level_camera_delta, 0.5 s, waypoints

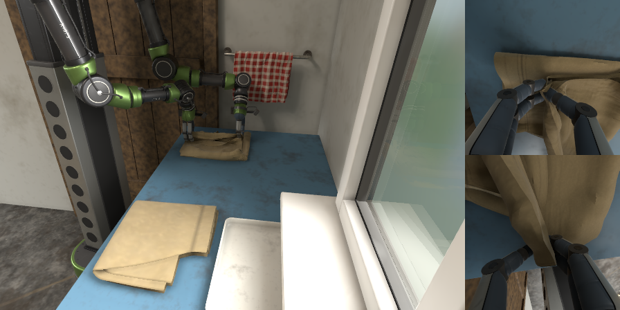R -188 556 1165, -1 100 -10, -13 -10 -99, 2, tips 0 -16 143, 12 3 146, -12 3 146. L 41 549 1195, 0 100 0, -14 0 -99, 0, tips 0 8 143, 12 -3 146, -12 -2 146. Base. Camera 597, 1 48 88, 100 -2 0

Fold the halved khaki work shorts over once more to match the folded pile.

R501502503506500499535t500487502i500525501m500525501 L500501501504500500526t500516503i500480501m500478501 B500500500
